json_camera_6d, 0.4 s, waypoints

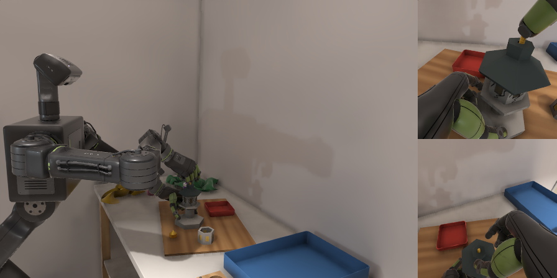R -75 149 1214, 11 72 68, 96 11 -27, 26, tips 15 18 124, 15 75 125, 6 43 74, -10 40 66, -22 39 60. L -90 300 1273, 43 83 -35, -75 11 -65, 47, tips 22 -5 125, 17 -90 125, 6 -45 63, -10 -42 56, -22 -42 51. Base. Camera 569, 3 -98 -18
{"right": {"position": [-0.075, 0.149, 1.214], "rotation": [0.266, -0.683, 0.680, 0.958, 0.109, -0.266], "gripper": 0.026, "thumb": [0.015, 0.018, 0.124], "index": [0.015, 0.075, 0.125], "middle": [0.006, 0.043, 0.074], "ring": [-0.010, 0.040, 0.066], "little": [-0.022, 0.039, 0.060]}, "left": {"position": [-0.090, 0.300, 1.273], "rotation": [0.496, -0.545, -0.676, -0.755, 0.114, -0.646], "gripper": 0.047, "thumb": [0.022, -0.005, 0.125], "index": [0.017, -0.090, 0.125], "middle": [0.006, -0.045, 0.063], "ring": [-0.010, -0.042, 0.056], "little": [-0.022, -0.042, 0.051]}, "base": [0.000, 0.000, 0.000]}

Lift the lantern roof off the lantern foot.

{"right": {"position": [-0.073, 0.174, 1.231], "rotation": [0.276, -0.684, 0.675, 0.953, 0.106, -0.283], "gripper": 0.011, "thumb": [0.015, 0.031, 0.124], "index": [0.015, 0.064, 0.125], "middle": [0.006, 0.043, 0.074], "ring": [-0.011, 0.040, 0.066], "little": [-0.022, 0.039, 0.060]}, "left": {"position": [-0.092, 0.310, 1.275], "rotation": [0.511, -0.531, -0.676, -0.754, 0.102, -0.649], "gripper": 0.032, "thumb": [0.016, -0.016, 0.125], "index": [0.015, -0.077, 0.125], "middle": [0.006, -0.045, 0.063], "ring": [-0.011, -0.043, 0.056], "little": [-0.021, -0.042, 0.051]}, "base": [0.000, 0.000, 0.000]}
